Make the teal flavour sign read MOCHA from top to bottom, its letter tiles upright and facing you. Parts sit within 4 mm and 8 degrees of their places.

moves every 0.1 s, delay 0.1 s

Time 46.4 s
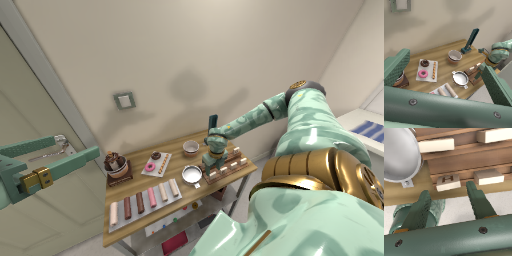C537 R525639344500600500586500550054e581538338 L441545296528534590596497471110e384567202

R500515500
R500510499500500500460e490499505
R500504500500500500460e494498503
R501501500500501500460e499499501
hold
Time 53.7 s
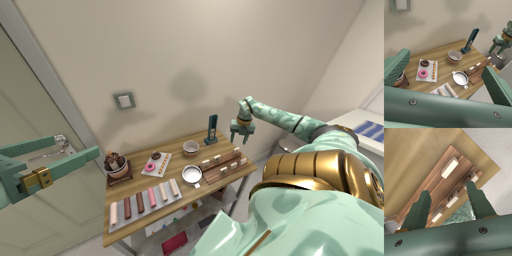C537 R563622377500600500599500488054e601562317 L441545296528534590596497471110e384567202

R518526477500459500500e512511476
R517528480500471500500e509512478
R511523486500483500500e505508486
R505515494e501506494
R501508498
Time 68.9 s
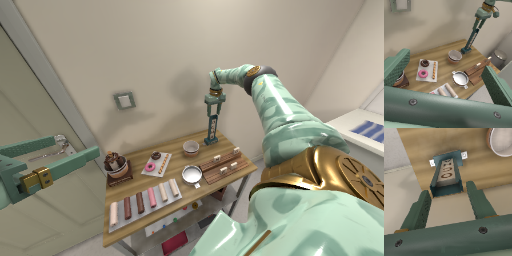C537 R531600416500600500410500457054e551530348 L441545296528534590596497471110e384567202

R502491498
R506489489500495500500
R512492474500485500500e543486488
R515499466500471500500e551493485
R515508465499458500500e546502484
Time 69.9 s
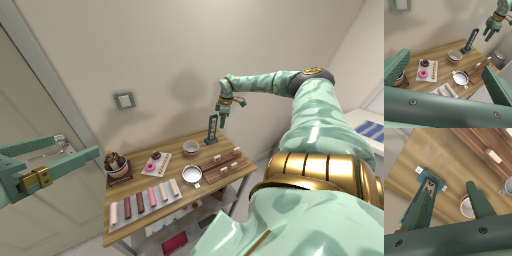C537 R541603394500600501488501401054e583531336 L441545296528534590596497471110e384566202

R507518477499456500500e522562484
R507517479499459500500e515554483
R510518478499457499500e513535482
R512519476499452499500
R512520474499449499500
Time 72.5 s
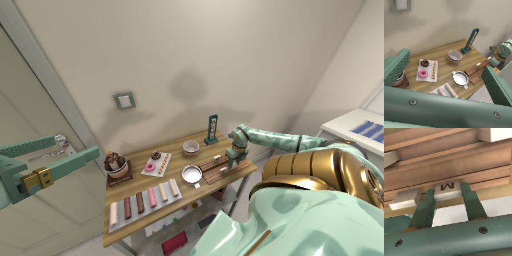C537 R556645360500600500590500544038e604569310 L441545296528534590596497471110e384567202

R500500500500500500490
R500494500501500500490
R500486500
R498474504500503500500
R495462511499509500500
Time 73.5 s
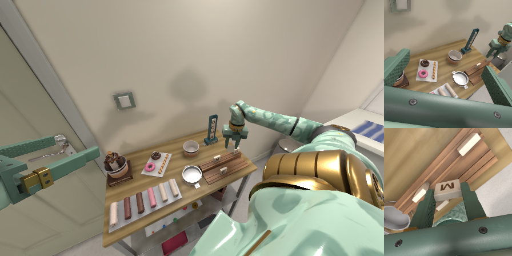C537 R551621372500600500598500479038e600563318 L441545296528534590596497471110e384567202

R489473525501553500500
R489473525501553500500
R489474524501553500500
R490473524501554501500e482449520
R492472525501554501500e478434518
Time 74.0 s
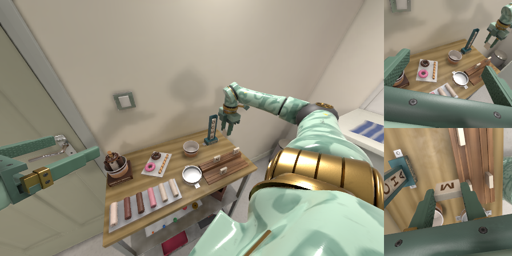C537 R544606386500600500533499406038e592551330 L441545296528534590596497471110e384567202

R491473526501554501500
R488475527501554500500
R486477529501554500500
R486479531501552500500
R485485535501544500500
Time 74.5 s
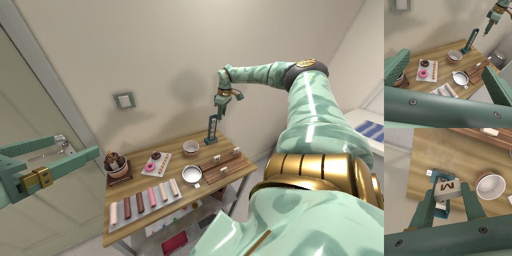C537 R538592401500600499436500423038e576525339 L441545296528534590596497471110e384566202

R483492537501534500500
R487500528501519500500
R493506516502506500500
R499505507
hold
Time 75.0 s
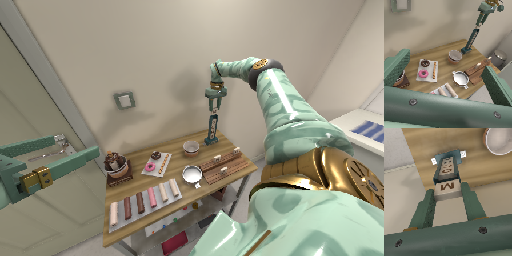C537 R531591415500600500410500457038e553525346 L441545296528534590596497471110e384566202

R501500499500500500500
hold
hold
R501502499
R501505499
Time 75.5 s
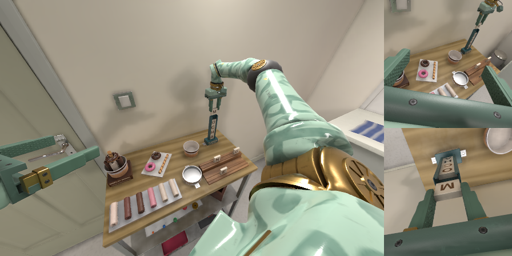C537 R531591416500600500410500457038e552526347 L441545296528534590596497471110e384566202

R501508499
R501510499
R500510499
R500510499
R500509500
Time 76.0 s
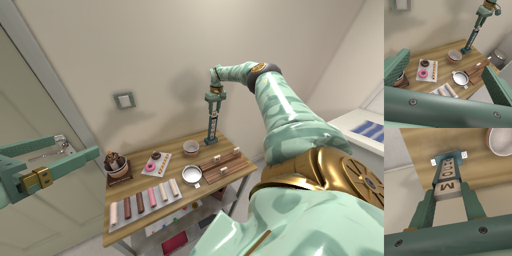C537 R531596415500600500410500457038e553528347 L441545296528534590596497471110e384566202

R500507500
R500504500
hold
hold
R500499499500500500518
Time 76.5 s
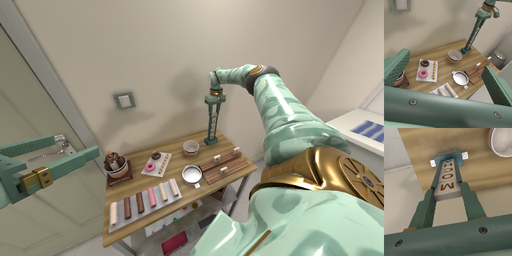C537 R532599415500600500410500457038e552530347 L441545296528534590596497471110e384566202

hold
hold
hold
R500499500
R500494500
R501486499
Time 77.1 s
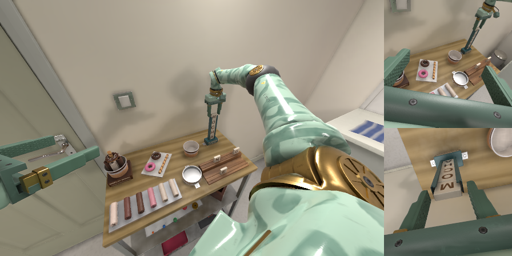C537 R531599415500600500410500457056e552529347 L441545296528534590596497471110e384566202

R504476493
R507469485e525481491
R513472473e542483485
R519481462499501500500e553490479
R521488458e556503476
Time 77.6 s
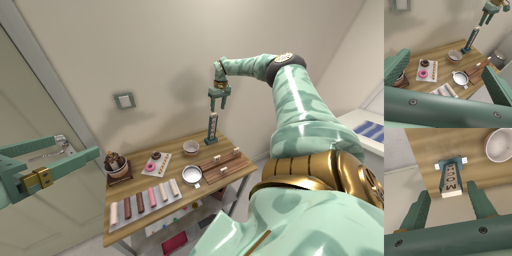C537 R536586407500600501410501457056e564522343 L441545296528534590596497471110e384567202

R519491460e549514478
R513494469499500500500e535517483
R507496480e520512489
R504498490
hold
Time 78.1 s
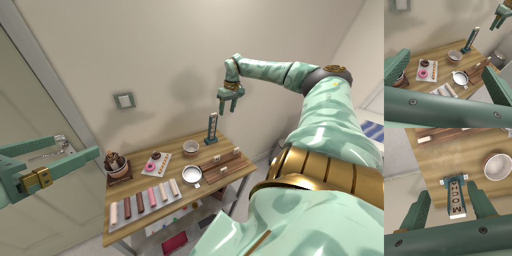C537 R543582391500600501409500458056e586528333 L441545296528534590596497471110e384567203

hold
R500500499500500500500
hold
hold
hold
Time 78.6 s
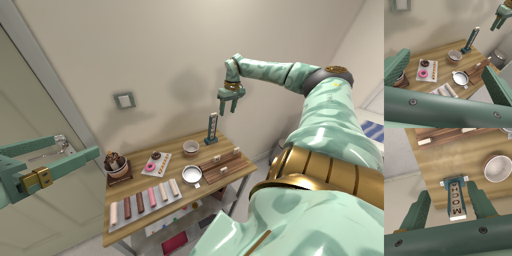C537 R543582390500600500409500458056e587528333 L441545296528534590596497471110e384566203

hold
hold
hold
hold
hold
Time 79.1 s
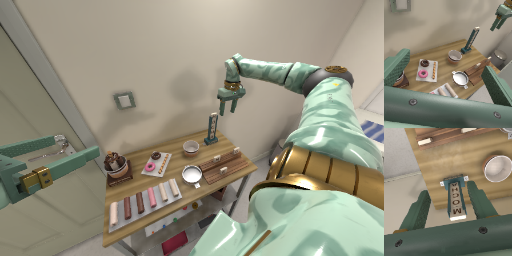C537 R543582390500600500409500458056e587528333 L441545296528534590596497471110e384566203

hold
hold
hold
hold
hold
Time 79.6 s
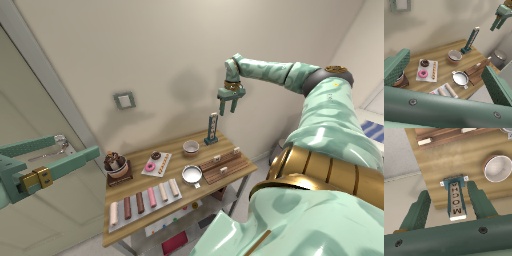C537 R543582390500600500409500458056e587528333 L441545296528534590596497471110e384566203

done
